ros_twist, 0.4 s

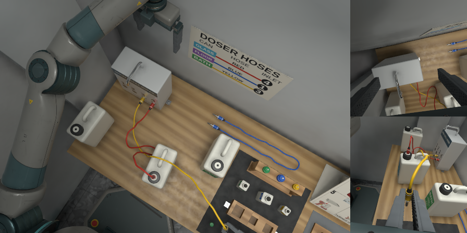R 393 -288 1100, 6 80 -59, 100 -1 8, 15. L 752 238 1264, 0 0 -100, 0 -100 0, 128. Camera 422 -56 2000, 20 13 -97, 57 -82 0

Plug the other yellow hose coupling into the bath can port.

right_twist: {linear: {x: -0.021, y: -0.027, z: -0.055}, angular: {x: 0.16, y: 0.10, z: -0.11}}
right_gripper: {position: 0.000}
left_twist: {linear: {x: 0.000, y: 0.002, z: -0.001}, angular: {x: 0.00, y: 0.00, z: 0.00}}
left_gripper: {position: 0.128}
